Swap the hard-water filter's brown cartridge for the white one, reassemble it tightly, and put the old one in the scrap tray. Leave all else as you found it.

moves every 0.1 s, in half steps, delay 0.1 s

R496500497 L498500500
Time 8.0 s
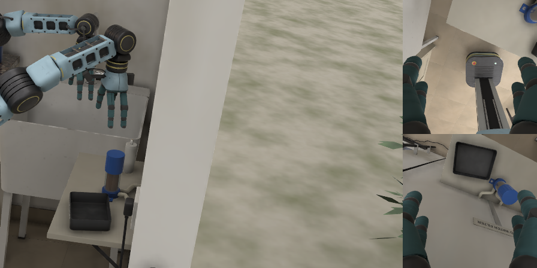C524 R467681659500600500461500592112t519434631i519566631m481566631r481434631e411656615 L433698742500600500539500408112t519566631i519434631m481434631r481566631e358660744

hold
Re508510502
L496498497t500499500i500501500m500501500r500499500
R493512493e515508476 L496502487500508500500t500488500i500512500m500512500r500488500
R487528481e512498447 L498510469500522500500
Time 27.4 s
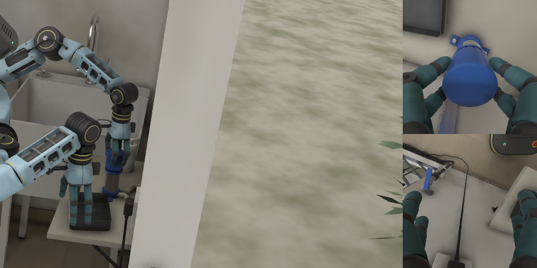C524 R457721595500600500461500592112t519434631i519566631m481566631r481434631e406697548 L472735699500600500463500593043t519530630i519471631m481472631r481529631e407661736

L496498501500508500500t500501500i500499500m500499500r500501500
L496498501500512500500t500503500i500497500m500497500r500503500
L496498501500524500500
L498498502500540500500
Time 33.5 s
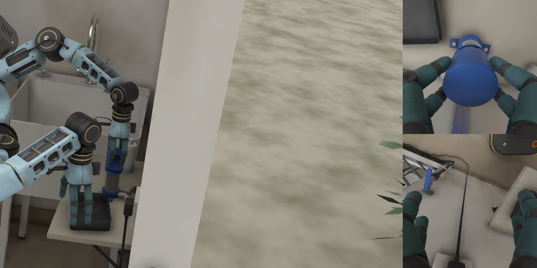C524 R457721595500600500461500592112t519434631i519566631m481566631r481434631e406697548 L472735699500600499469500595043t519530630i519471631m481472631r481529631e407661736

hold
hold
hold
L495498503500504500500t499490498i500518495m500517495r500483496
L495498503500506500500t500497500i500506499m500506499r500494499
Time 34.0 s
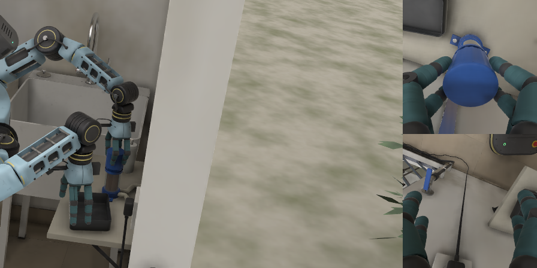C524 R457721595500600500461500592112t519434631i519566631m481566631r481434631e405697548 L472734699500600500463500593043t519530630i519471631m481472631r481529631e407661736

L495498503500508500500t500501500i500499500m500499500r500501500
L495498503500512500500t500503500i500497500m500497500r500503500
L495498503500524500500
L496498501500540500500t500502500
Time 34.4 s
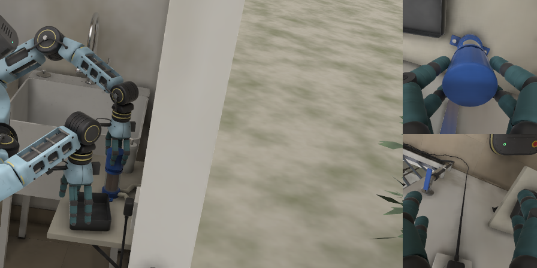C524 R457721595500600500461500592112t519434631i519566631m481566631r481434631e405697548 L472734699500600500467500594047t519532631i519468631m481470631r481531631e407661736

L498498502500574500500t500500499
L498500502500606500500t500499500
L498500502500626500500
L498500502500634500500m500501500
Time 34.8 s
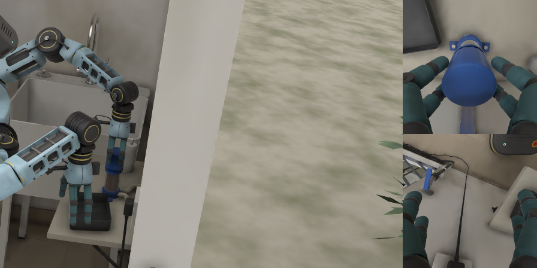C524 R457721595500600500461500592112t519434631i519566631m481566631r481434631e405697548 L472734699500600500506500600050t519533630i519467631m481468631r481532631e408663738

L498498502500636498500
L498498502500636498500e509520516
L496500501500636500500
L496500501500636500500m500502500
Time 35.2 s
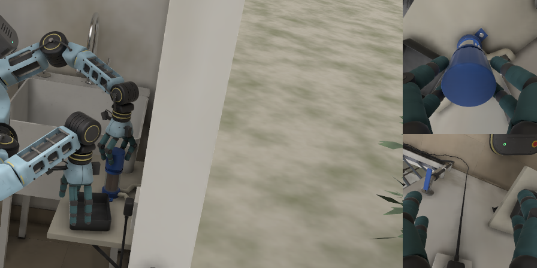C524 R457721595500600500461500592112t519434631i519566631m481566631r481434631e405697548 L472734699500600500584500555049t519532630i519467631m481468631r481532631e410669743

L498500502500636500500
L498500502500636500500
L498498502500636500500
L498498502500636500500m500502499
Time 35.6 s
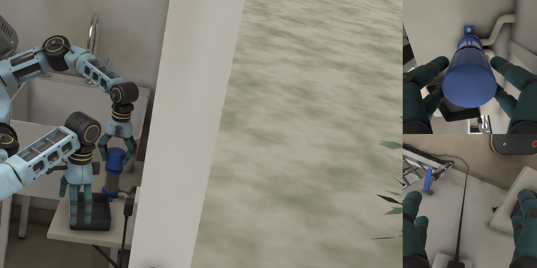C524 R457721595500600500461500592112t519434631i519566631m481566631r481434631e405697548 L472734699499600500597501474049t519532630i519467631m481469631r481532631e412673746

L498498502500636500500e507518507
L498500502500636500500
L498500502498636500500
L498500502498636500500m500501500
